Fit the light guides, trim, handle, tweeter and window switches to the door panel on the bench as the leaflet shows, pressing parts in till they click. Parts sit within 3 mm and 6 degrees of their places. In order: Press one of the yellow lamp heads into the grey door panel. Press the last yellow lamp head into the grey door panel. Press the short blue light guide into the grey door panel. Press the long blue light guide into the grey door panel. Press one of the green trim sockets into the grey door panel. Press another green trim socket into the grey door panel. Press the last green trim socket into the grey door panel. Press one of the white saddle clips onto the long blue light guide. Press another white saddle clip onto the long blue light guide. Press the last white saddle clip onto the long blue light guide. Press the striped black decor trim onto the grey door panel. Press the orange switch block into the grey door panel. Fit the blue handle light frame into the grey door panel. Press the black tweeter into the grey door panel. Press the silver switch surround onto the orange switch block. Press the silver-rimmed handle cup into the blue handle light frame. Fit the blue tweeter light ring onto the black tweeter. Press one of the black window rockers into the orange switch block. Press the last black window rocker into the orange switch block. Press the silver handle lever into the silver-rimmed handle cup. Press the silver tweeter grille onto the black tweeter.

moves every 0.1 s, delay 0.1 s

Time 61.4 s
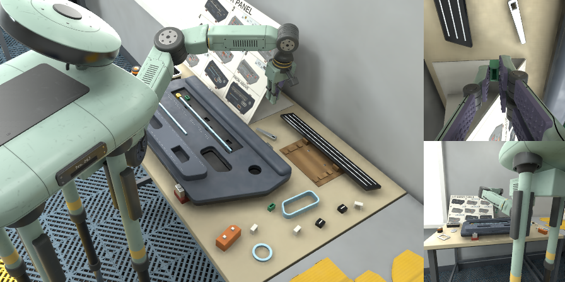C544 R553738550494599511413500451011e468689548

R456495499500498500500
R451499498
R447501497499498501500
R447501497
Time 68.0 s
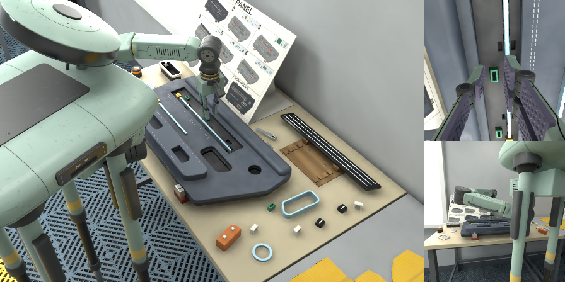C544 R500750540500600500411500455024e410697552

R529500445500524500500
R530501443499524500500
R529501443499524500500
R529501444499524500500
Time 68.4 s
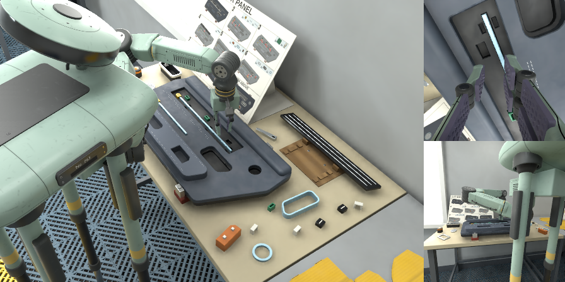C544 R512750518499600501401499487024e431694555

R529500443499524499500
R530500443499525499500
R530500443499525500500
R530500443499524500500
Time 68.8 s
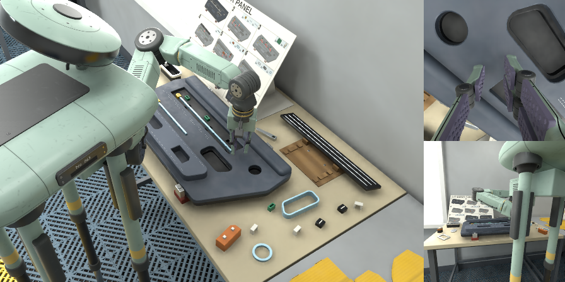C544 R524750494499600501403499523024e457693553

R530500443500524499500
R529501444500524499500
R527501447499522500500
R524501455499519500500
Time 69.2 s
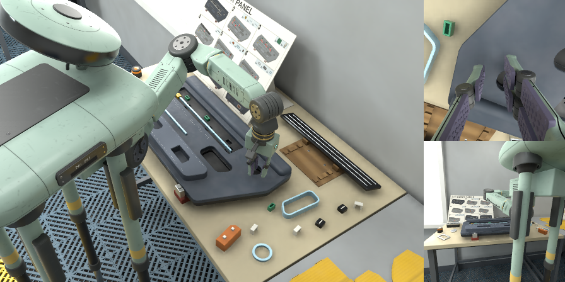C544 R537750470499600501417499555024e484692542

R518504467499514499500
R512509478499510499500
R506518489
R503524497500502499500
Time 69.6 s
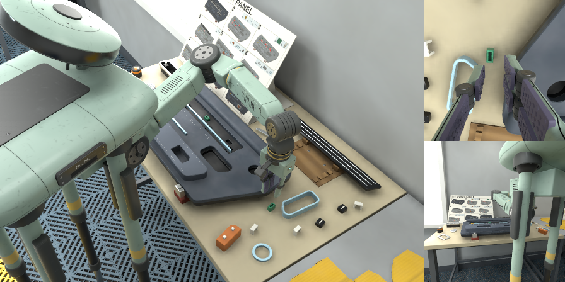C544 R545752454499600501431499573024e498694531

R501521500
R500514501
R500507500
R500502500
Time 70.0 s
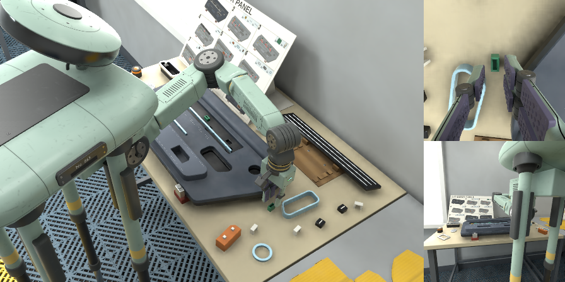C544 R546760454500600501433499574024e500698531

hold
hold
R499504501
R499508501499500500500
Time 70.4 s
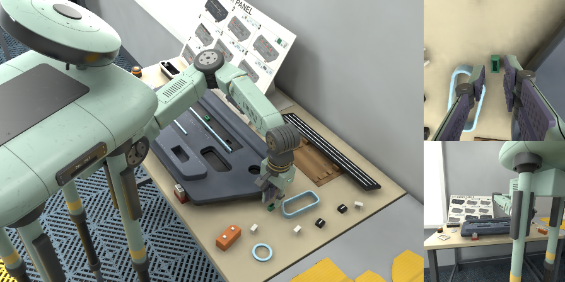C544 R546761454500600501433499574024e500698531

R499510501
R499510500
R500508500
R500505500500500500476
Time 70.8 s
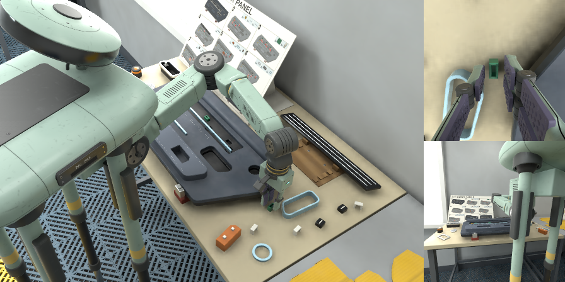C544 R545765454500600500433500574024e499700532

hold
hold
hold
hold
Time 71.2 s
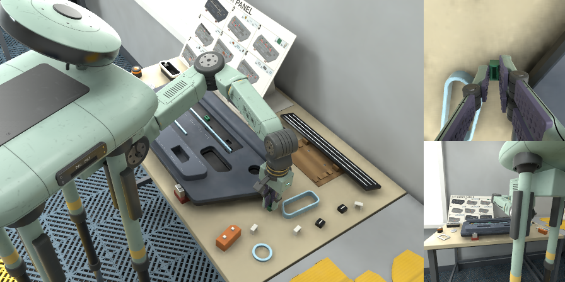C544 R545766454500600500433500574012e500701532

hold
hold
hold
R501499500
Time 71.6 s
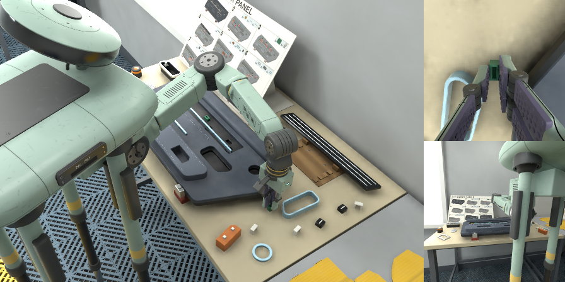C544 R545766454500600500433500574011e500701532

R501492500
R500483500
R499471501500499500500
R498462504500497500500
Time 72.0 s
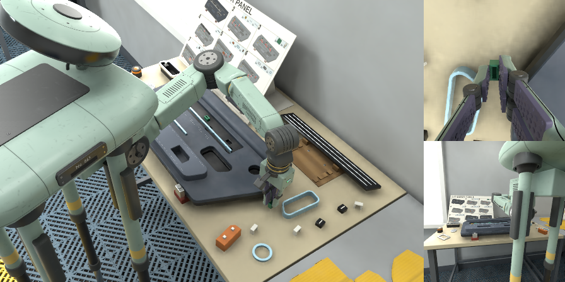C544 R545761454500600500433500574011e499699532

R495462512500493500500
R490472521500487500500
R485484532500480500500
R481494542501474501500
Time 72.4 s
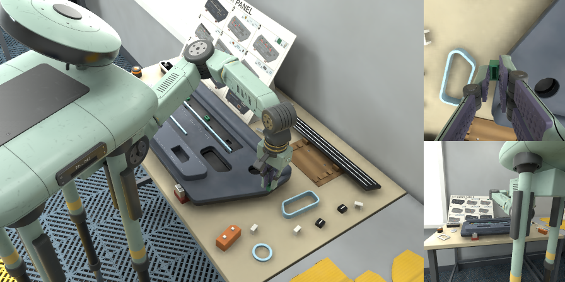C544 R542747460501600499423501563011e493692535

R478499548500470501500
R476501552500468501500
R475500553500467501500
R476500552500468501500
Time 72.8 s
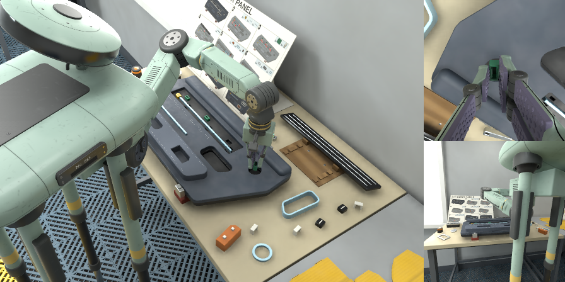C544 R532746481500600499403501524011e473690546

R476500551501468501500
R476500552501467501500
R477500549501469500500
R479500546501472500500
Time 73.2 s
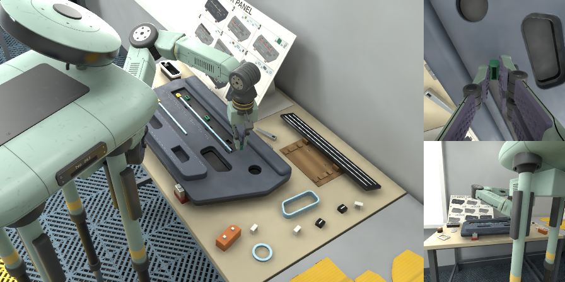C544 R522746503500600500403500476011e449688553

R483502537500477501500
R488504526500484501500
R493512515501491500500
R497518506501496500500
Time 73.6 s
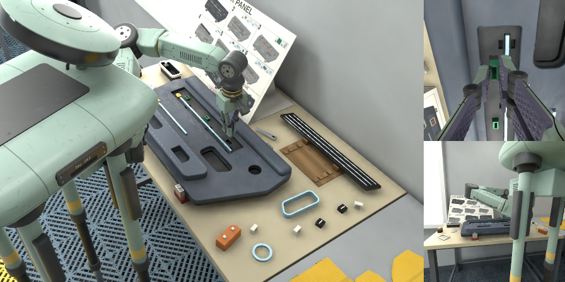C544 R515747517500600499415500448011e433689554

R500518502
R501512500
R500506500
hold
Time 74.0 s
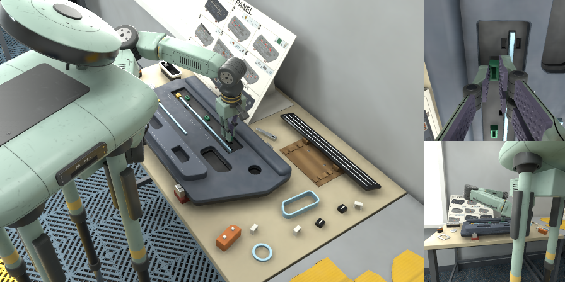C544 R515754518500600500416500446011e432691554

hold
hold
R500502499
R500505499
R500506500
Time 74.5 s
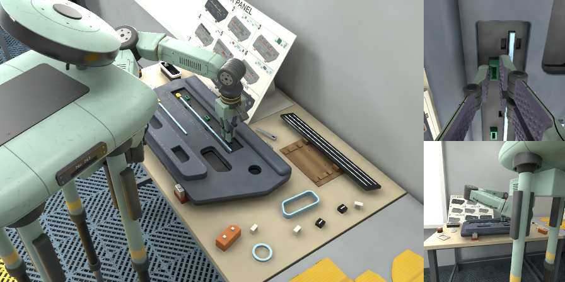C544 R515755518500600500416500446011e432691554

R500505500
R500505500
R500506500
hold
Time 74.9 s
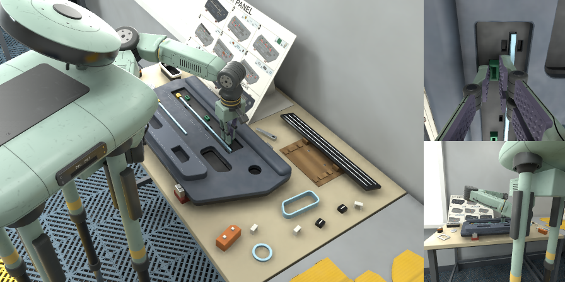C544 R515757518500600500416500446011e432692555

R500501500500500500510
R500500500500500500505
hold
hold
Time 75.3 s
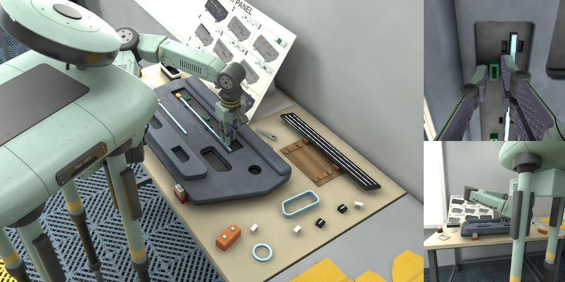C544 R515758518500600500416500446017e432693555

R500499500
R500497500
R500495500
R500496500
hold
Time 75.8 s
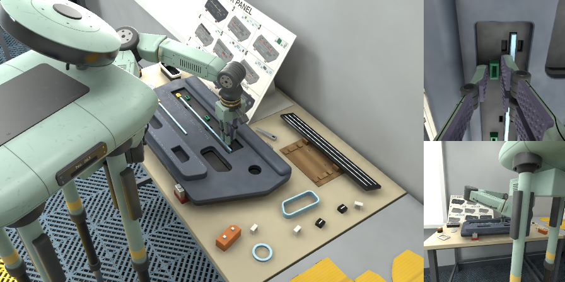C544 R515757518500600500416500446017e432692555

hold
R500500500500500500484
hold
hold
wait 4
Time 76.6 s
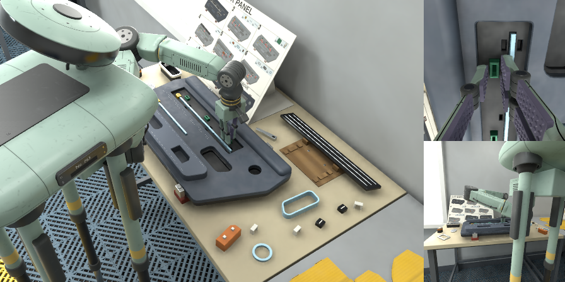C544 R515756518500600500416500446014e432692555

hold
hold
R500504500
R500508500
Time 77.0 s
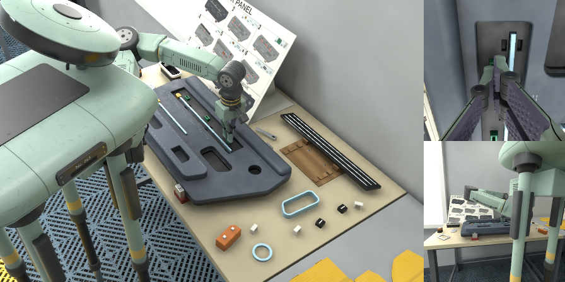C544 R515756518500600500416500446000e432692555

R500511500
R500512500
R500513500
R500511500
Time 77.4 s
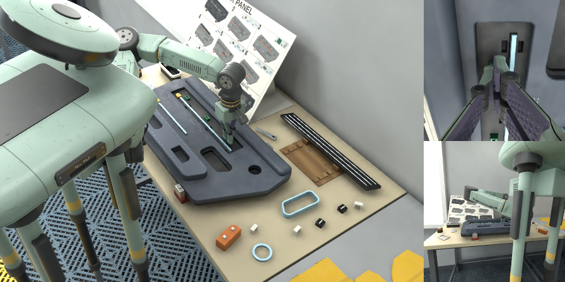C544 R515757518500600500416501446000e433693555

R500506500
R500501500
R500500500
hold
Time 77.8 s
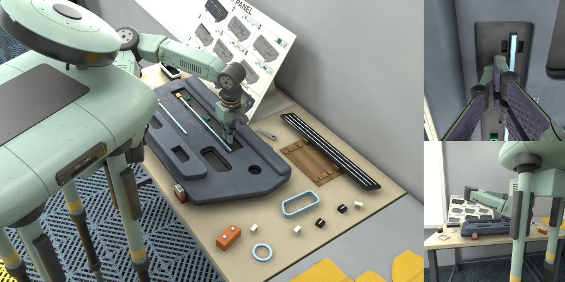C544 R515757518500600500416500446000e433693555

hold
R500493500
R501483500500500500518
R505471497500499500500
R511466493500498500500
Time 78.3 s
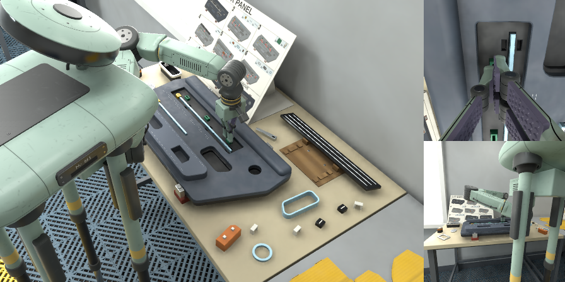C544 R515754518500600500416500446000e432691554

R521473486500496500500e529497499
R531485480500493500500e543504500
R542495474500491500500
R549499469500490500500e559495488
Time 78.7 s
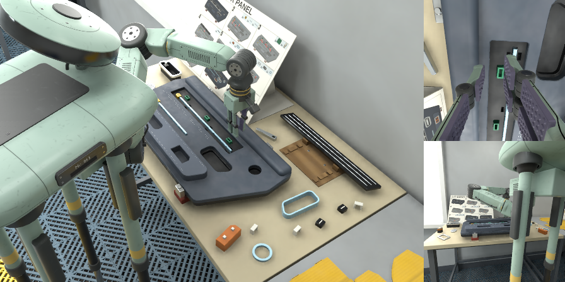C544 R523743512500600500419500441024e443689554

R552500465500490500500e565507486
R552500466500490500500e563509482
R553501466500489499500
R553500466500489499500
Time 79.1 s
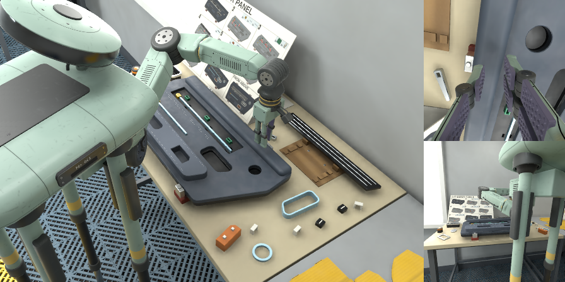C544 R545743499499600500429499430024e470689548

R552500465500490499500
R552501466500490499500
R553501466500489499500
R553501466500489499500
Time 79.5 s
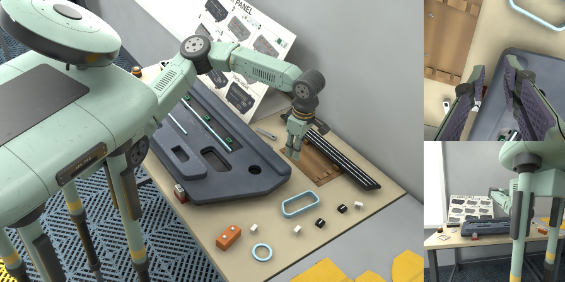C544 R567742484499600500440499420024e492689534

R552504466500490498500
R553508466500490498500
R553516467501489499500
R550525468501490499500
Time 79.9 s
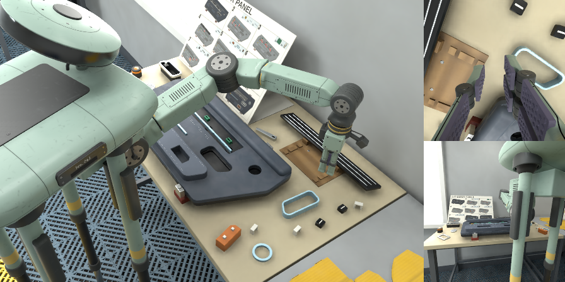C544 R590744470499600499454499411024e512692513

R546532470501491498500
R538532476500493498500
R526525485500495498500
R516517491501497498500
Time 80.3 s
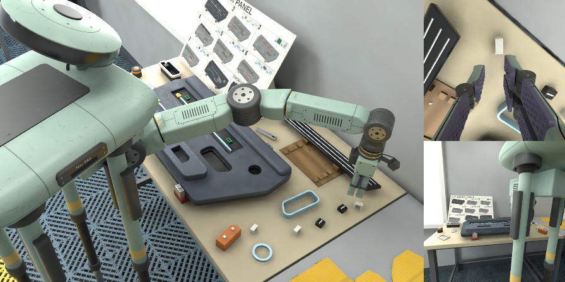C544 R609755457499600499466499406024e524702487

R508508497
R503503499
hold
R500500500500500500500
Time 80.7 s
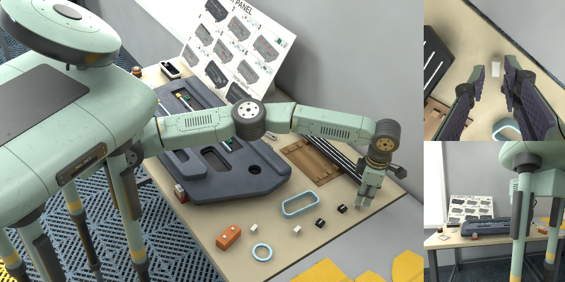C544 R613760455500600500468500405024e526705479

hold
hold
R500504499
R499509498
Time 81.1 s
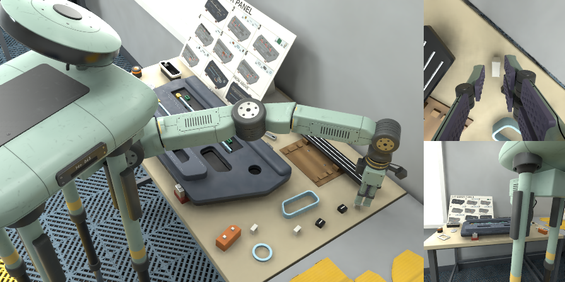C544 R613760455500600500468500405024e526705479

R499512498
R500511499
R500508500
R500506500499500500476
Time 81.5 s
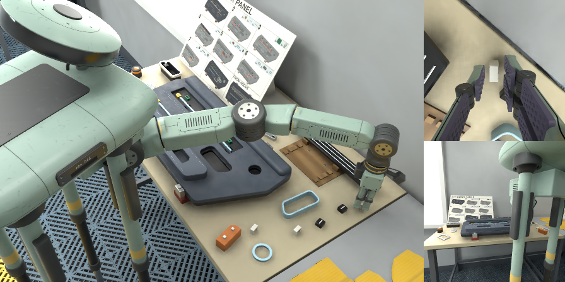C544 R613764454500600500468500405024e526707480

hold
hold
hold
hold
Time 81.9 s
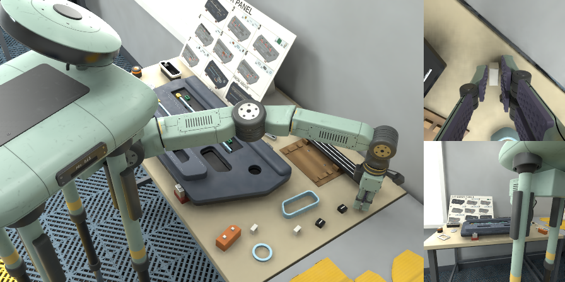C544 R613765454500600499468499405013e526708481

hold
hold
hold
R500499501
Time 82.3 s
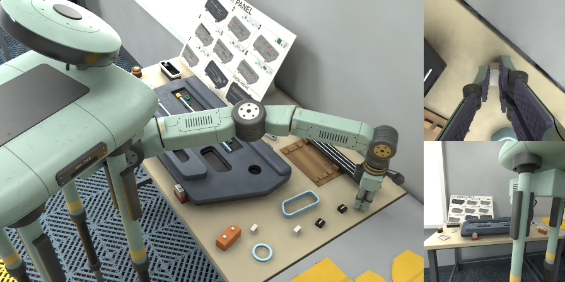C544 R613765454500600499468499405011e526708481

R500492501
R498483501
R492470505500499500500
R485460513500497500500
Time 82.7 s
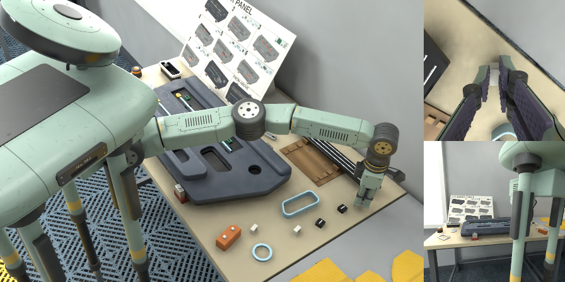C544 R613762455500600499468499405011e526706481

R475457522500495501500e484468539
R465462530500493501500
R457474537500492501500
R451486542499491501500
